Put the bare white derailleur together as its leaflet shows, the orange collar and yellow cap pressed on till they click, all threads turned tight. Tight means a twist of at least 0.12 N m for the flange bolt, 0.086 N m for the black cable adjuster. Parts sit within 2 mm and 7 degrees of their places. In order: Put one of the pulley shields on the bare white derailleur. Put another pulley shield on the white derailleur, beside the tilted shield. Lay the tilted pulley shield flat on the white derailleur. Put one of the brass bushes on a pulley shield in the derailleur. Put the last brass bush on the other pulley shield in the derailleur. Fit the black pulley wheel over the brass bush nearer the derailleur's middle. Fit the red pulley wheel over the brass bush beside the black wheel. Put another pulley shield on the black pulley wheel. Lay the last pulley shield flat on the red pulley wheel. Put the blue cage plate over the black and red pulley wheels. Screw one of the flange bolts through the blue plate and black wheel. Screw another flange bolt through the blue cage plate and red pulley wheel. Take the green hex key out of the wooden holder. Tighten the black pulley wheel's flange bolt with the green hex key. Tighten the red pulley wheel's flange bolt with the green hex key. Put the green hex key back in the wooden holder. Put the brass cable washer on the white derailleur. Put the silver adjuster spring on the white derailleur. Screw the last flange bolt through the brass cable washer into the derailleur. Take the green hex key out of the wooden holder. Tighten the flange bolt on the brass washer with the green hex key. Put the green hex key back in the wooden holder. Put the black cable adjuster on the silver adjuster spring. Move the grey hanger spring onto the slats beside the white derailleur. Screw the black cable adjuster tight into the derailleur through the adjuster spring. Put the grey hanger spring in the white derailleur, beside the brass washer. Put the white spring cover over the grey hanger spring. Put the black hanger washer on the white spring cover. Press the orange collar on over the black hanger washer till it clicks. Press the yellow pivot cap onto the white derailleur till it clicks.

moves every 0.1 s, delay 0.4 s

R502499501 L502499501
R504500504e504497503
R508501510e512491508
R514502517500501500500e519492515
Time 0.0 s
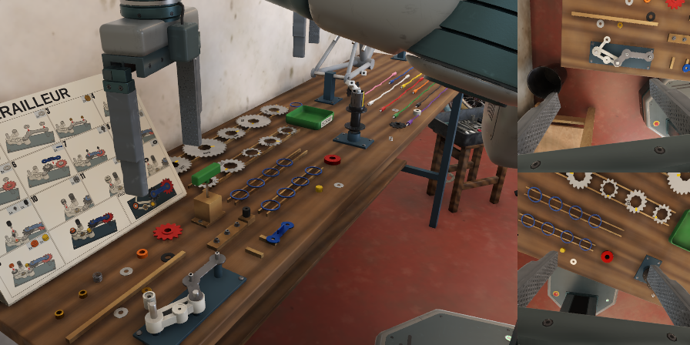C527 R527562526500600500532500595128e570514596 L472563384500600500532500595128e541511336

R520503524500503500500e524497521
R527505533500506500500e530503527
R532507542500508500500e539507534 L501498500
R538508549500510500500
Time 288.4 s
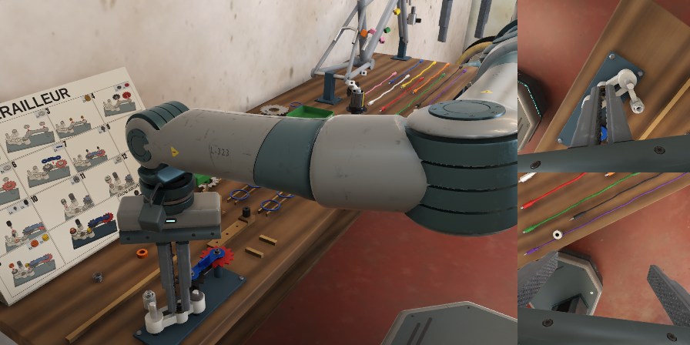C527 R651578624500600500593500537128e728548623 L471622387500600500400500500007e543543344

L502499500499574499500
L502499500500573500500
L502499500500573500500
L502499500500573500500
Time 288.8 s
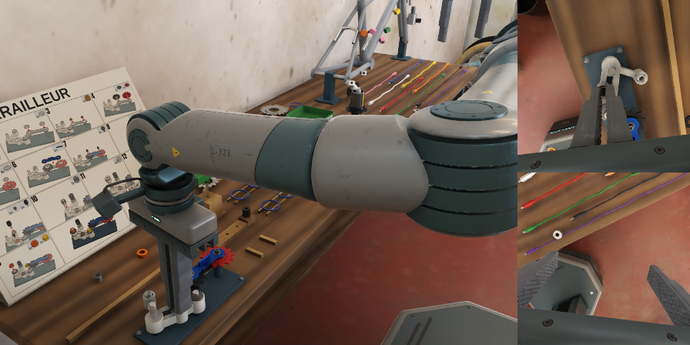C527 R651578623500600500593500537128e728548623 L471622387499600500441500581007e544543344

L502499500500574500500e498503500
L502499500499574500500
L502498500499574500500
L502498500499573500500
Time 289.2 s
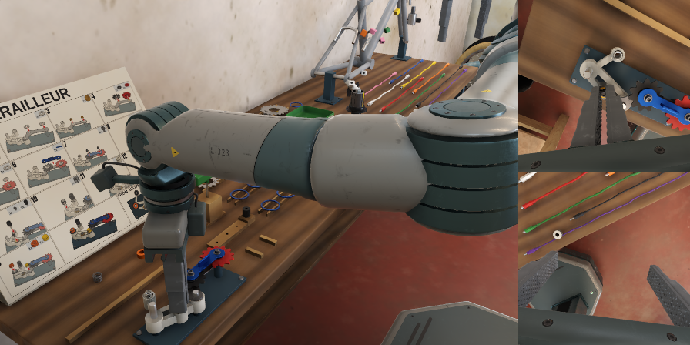C527 R651578624500600500593500537128e728548623 L471622387500600500510500599007e544543344

L502498500500573500500
L502498500500573500500
L502498500500574500500
L502498500500574500500
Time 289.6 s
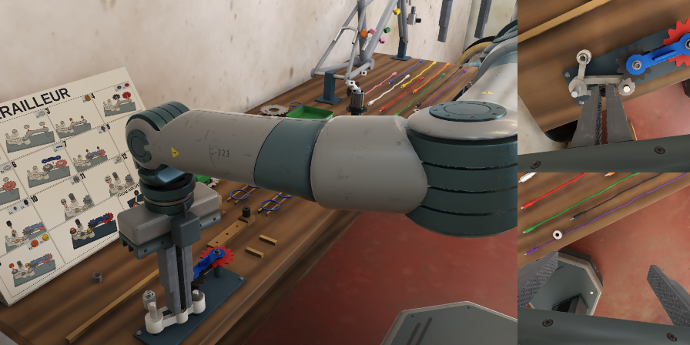C527 R651578623500600500593500537128e728548623 L471622387500600500581500559007e544543344

L502498500500574500500
L502498500500573500500
L502498500500573500500e498504500
L502498500499573500500
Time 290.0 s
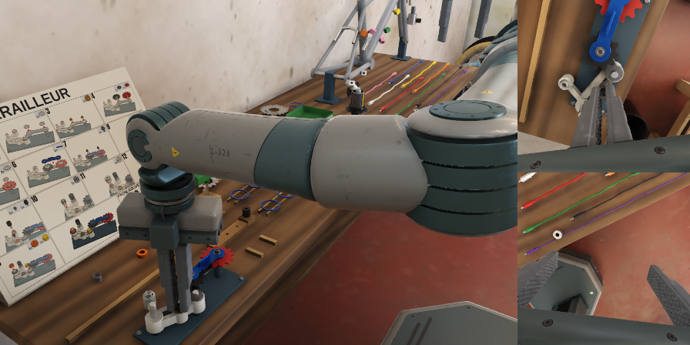C527 R651578623500600500593500537128e728548623 L471622387499600500598501480007e544543344

L502498500499574500500
L502498500500574500500
L502498500500561499500
L502498500500539499500
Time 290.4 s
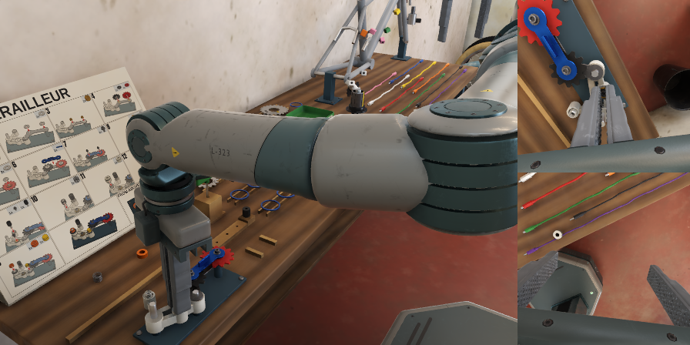C527 R651578623500600500593500537128e728548623 L471622387499600500550500414007e544543344

hold
hold
hold
hold
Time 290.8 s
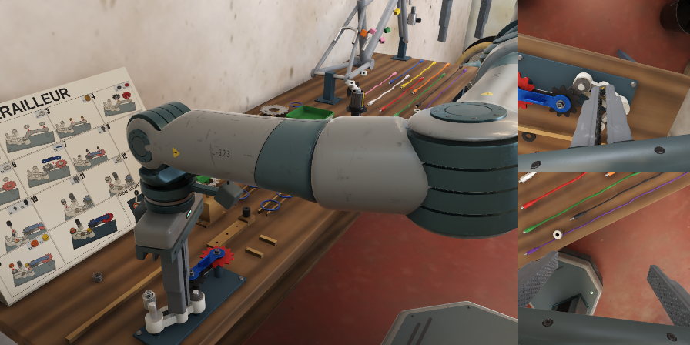C527 R651578623500600500593500537128e728548623 L471622387499600500472500404007e544543344

L501498500500499500510
L501498500500499500505
hold
L501499500
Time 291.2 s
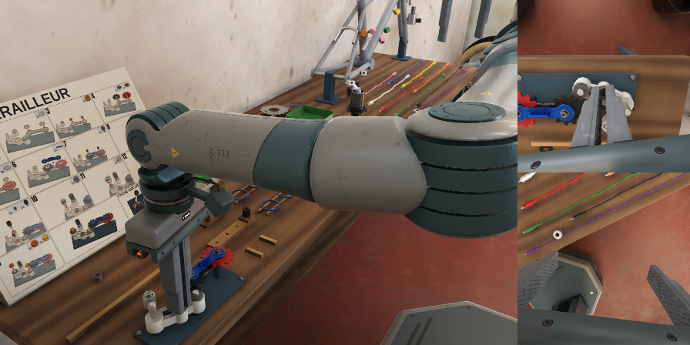C527 R651578623500600500593500537128e728548623 L471622387500600500457500410007e543544344

L501499500
L501495500
L501489500500498500500
L501482504500490500500
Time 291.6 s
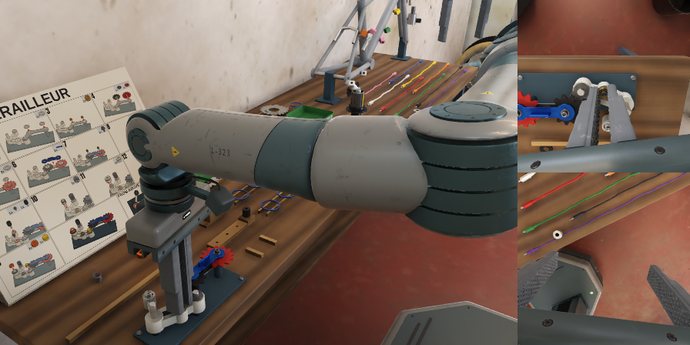C527 R652578624500600500593500537128e728548623 L471622387500600500457500410012e543544344

L502476509500478500500
L502473522500464500500
L503473534500453500540
L504477545500446500540
L505482550500443500540
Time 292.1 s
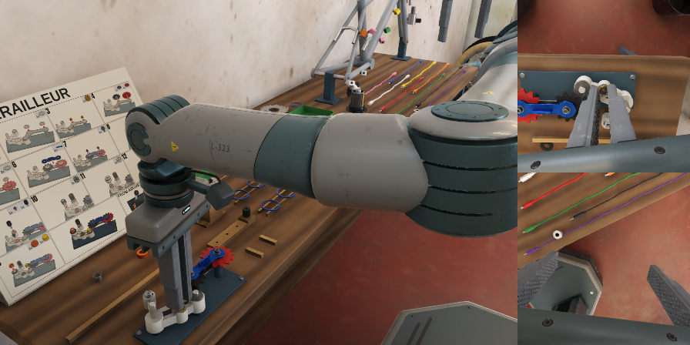C527 R652578623500600500593500537128e728548623 L471618388500600500462500407012e543543344

L505484552500442500534
L504486553500441500500
L504486553501441500500e470511526
L504487553501441500500e470510528
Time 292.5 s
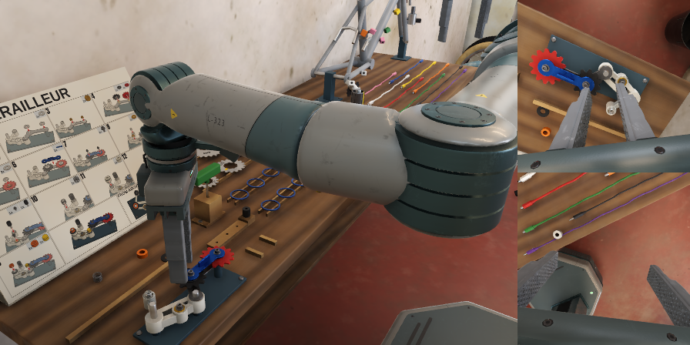C527 R652578624500600500593500537128e728548623 L471610399500600500514500401060e538546348

L505486553500441500500e470507530
L505486554500441500500
L505485555500440500500
L505485556500439500500
